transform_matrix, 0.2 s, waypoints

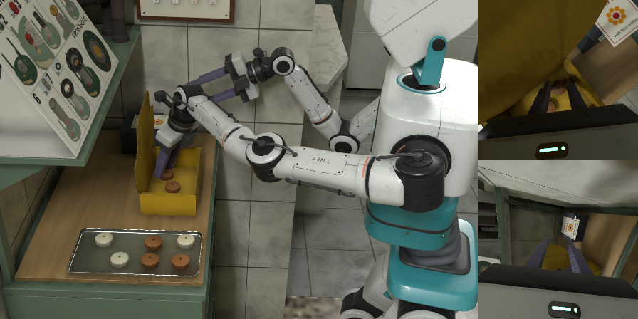R 641 -186 192, 88 23 -42, -41 -11 -91, 50. L 675 -31 39, 33 -9 -94, -25 -97 0, 38. Base. Camera 133 1212 964, 22 -81 -55, -96 -28 3
right matrix: 0.255 -0.408 0.877 0.641 -0.967 -0.113 0.229 -0.186 0.006 -0.906 -0.423 0.192; gripper: 0.050
left matrix: 0.909 -0.254 0.331 0.675 -0.238 -0.967 -0.089 -0.031 0.342 0.002 -0.940 0.039; gripper: 0.038
base: 0.000 0.000 0.000

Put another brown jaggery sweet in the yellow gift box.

right matrix: 0.255 -0.408 0.877 0.641 -0.967 -0.113 0.229 -0.186 0.006 -0.906 -0.423 0.191
left matrix: 0.909 -0.254 0.330 0.675 -0.238 -0.967 -0.090 -0.031 0.342 0.003 -0.940 0.039; gripper: 0.053
